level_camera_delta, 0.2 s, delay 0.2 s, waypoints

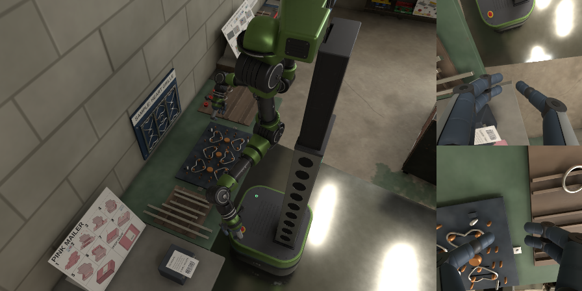R -48 1347 1354, 1 100 0, 48 0 88, 44, tips 0 -31 130, 12 30 131, -12 30 131. L 8 1291 609, 0 100 0, 71 0 -70, 22, tips 0 20 146, 12 -19 147, -12 -19 147. Base. Camera 2211, -3 76 65, 100 4 0

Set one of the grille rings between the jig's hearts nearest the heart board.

R499503618500561500499t500500499i500499500m500499500 L500500500500500501501t500500500i500500500m500500500 B500500500
